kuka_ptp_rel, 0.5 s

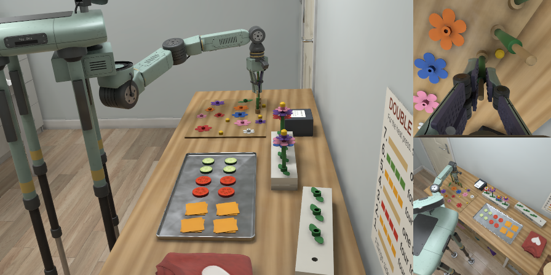R joints -47 103 93 59 77 95 71, 846 195 904, 0 0 -100, 99 13 0, 9. Torso joints 615. Base. Camera 198 -1531 1479, 20 89 -40, 97 -25 -7

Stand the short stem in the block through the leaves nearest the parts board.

PTP_REL {A1 0.51, A2 1.51, A3 -0.77, A4 -1.41, A5 -0.76, A6 1.73, A7 0.60}
GRIP(6.9)
